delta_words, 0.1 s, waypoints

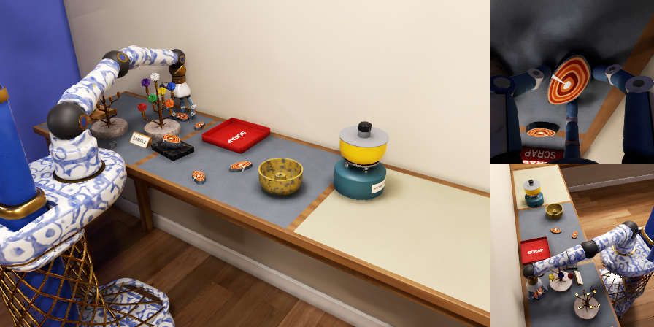R -301 764 1783, 0 100 0, 81 0 59, 61, tips 0 -39 146, 33 19 146, -33 19 146. Base. Camera 1631, -2 50 87, 100 3 0

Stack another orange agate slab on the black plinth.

R left 1 down 3 tipaway 0 close 4t500501500i499499500m501499500
